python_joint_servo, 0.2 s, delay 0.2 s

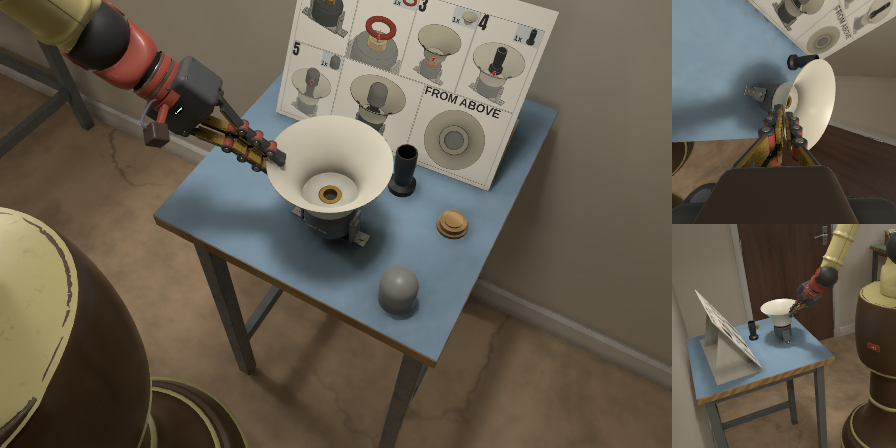R joints 20 -29 82 97 -81 42 45, 359 -310 158, 4 -71 -70, 8 -70 71, 2. Torso joints 267. Camera -170 -491 795, 56 9 -83, 17 -99 1
arm.servo_j([0.344, -0.503, 1.438, 1.697, -1.421, 0.727, 0.790])
arm.gripper.move(0.002)
torso.move(0.267)

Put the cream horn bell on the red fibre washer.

arm.servo_j([0.344, -0.498, 1.461, 1.681, -1.441, 0.727, 0.813])
arm.gripper.move(0.000)
